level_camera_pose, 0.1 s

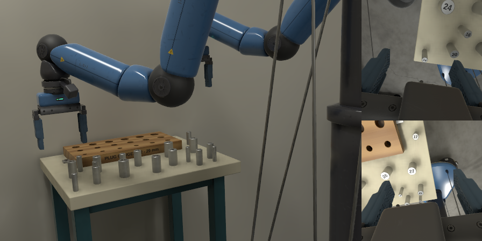R 37 148 1366, 0 100 0, 90 0 44, 94. L -306 234 1018, 0 100 0, 90 0 44, 94. Base. Camera 358, -1 19 98, 100 5 0
R509537591500600500590500544094 L423558505500600500590500544094 B500500500

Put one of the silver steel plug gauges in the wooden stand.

R509538592500600500590500544094 L423559505500600500590500544094 B522502500
